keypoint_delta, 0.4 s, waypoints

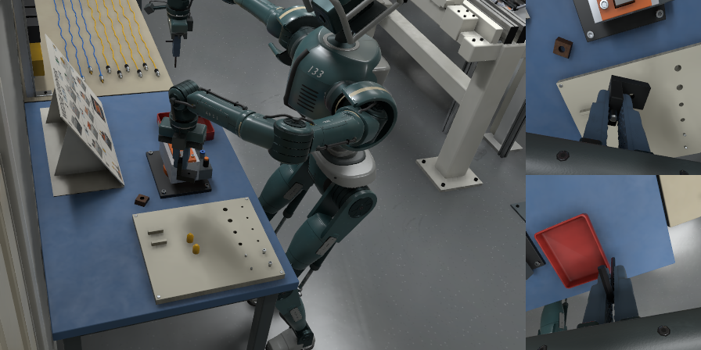R -143 941 1643, 0 100 0, -22 0 98, 5. L -78 1000 1184, 0 100 -1, 99 0 -15, 11. Base. Camera 1155, 9 65 76, 99 -13 0

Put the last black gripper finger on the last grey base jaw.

R500500500499500505501500496 L495484600480500489519500514 B500500500
